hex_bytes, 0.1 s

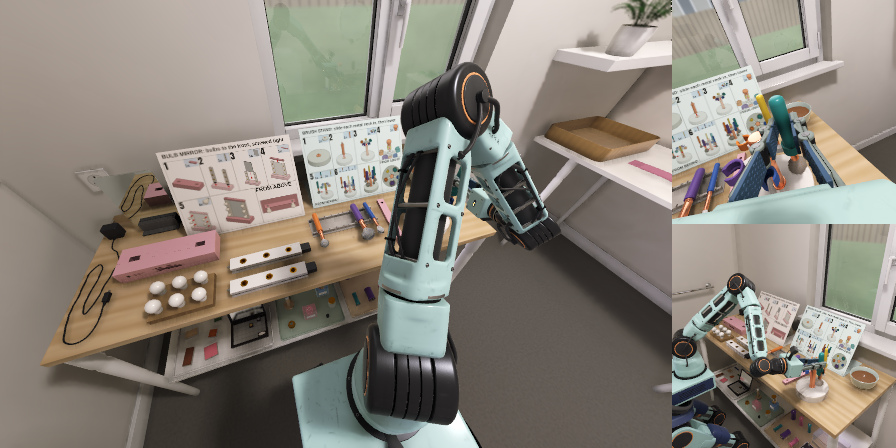R 393 419 588, -8 23 97, 100 -1 8, 21. Base. Head -18 47. Camera 624, 0 73 69, 100 0 0

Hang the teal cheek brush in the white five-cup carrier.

7D780280D800800800FFA800800800800800
